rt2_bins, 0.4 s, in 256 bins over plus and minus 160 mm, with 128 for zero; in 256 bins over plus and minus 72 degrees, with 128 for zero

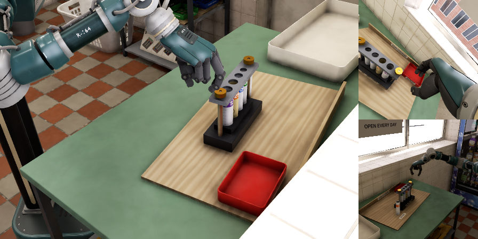R 559 -427 230, 7 0 -100, 92 -39 7, 38, tips 15 20 124, 24 74 125, 6 73 125, -10 40 66, -21 39 59. Base. Camera 530 -1220 748, -3 79 -61, 100 -1 -5

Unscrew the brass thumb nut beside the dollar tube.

0 153 151 134 129 134 128 153 128 128 128 128 128 128 128 128 128 128 128 128 128 128 128 128 128 128
